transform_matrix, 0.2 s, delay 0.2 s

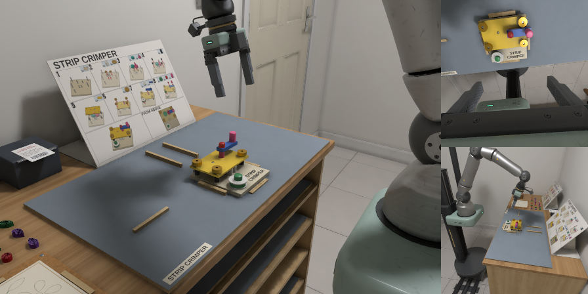R 482 -52 241, -29 -1 -96, -2 -100 2, 110. Base. Camera 23 670 486, 51 -74 -43, -82 -57 1
matrix: 0.956 -0.022 -0.293 0.482 -0.026 -1.000 -0.010 -0.052 -0.293 0.017 -0.956 0.241; gripper: 0.110
base: 0.000 0.000 0.000

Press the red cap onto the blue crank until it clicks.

matrix: 0.968 -0.023 -0.252 0.489 -0.026 -1.000 -0.011 -0.051 -0.251 0.017 -0.968 0.222; gripper: 0.070
